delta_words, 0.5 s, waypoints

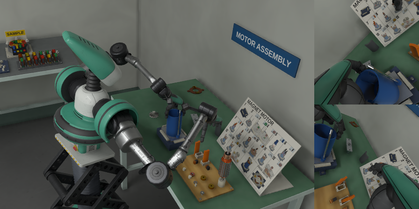R 267 953 1250, 0 100 1, 43 -1 90, 96, tips 16 -23 118, 21 116 118, 4 117 119, -12 117 116, -28 113 96. L 127 994 1451, -5 100 9, -92 -1 -39, 78, tips 16 -1 124, 24 -94 125, 6 -93 125, -11 -43 56, -22 -42 51. Base. Camera 1161, 2 54 84, 100 -3 0

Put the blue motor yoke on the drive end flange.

R right 0t500500500i500500500m500500500r500500500l500501499 L right 0 tipaway 0 open 14t500509500i500492500m500493500r500502506l501502505 B500500500
